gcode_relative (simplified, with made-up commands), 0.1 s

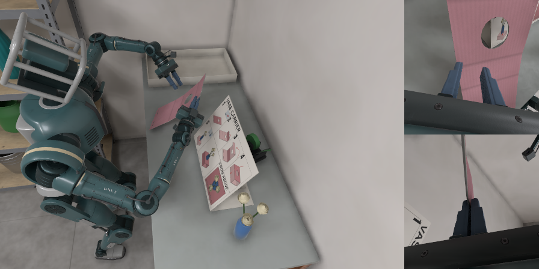R 540 149 252, 36 91 22, -86 23 45, 2. L 463 325 196, 55 -47 -69, -64 -77 1, 30. Base. Camera 427 -729 1018, 11 65 -75, 99 -10 6

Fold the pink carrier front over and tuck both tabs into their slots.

T1 G91 G1 X-1.9 Y0.3 Z0.5 A-1.1 B-3.8 C0.1 S0.0
T2 G91 G1 X-6.1 Y3.3 Z-4.6 A-0.1 B0.0 C-4.0 S28.5
